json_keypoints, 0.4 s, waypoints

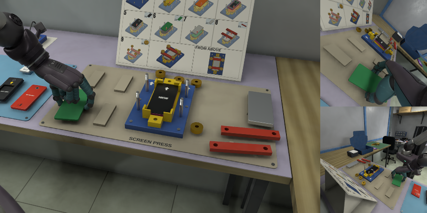R 410 272 18, 1 -1 -100, 61 -80 1, 58, tips 15 10 124, 24 83 125, 6 84 125, -10 40 62, -21 40 56. Camera 105 -317 503, 58 53 -62, 68 -73 2
{"arm": {"points": [409.1, 273.0, 137.7, 386.8, 303.0, 17.1, 434.1, 241.0, 18.2], "thumb": [14.9, 10.3, 124.0], "index": [23.9, 83.2, 125.3], "middle": [6.3, 83.6, 125.2], "ring": [-9.5, 40.1, 61.6], "little": [-20.7, 39.7, 55.7]}}

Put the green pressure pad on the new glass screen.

{"arm": {"points": [408.7, 273.2, 163.2, 390.9, 297.4, 42.8, 429.3, 247.1, 43.7], "thumb": [15.3, 18.9, 123.4], "index": [23.4, 77.5, 125.2], "middle": [6.3, 79.6, 124.7], "ring": [-9.5, 40.6, 57.5], "little": [-20.8, 40.3, 52.7]}}
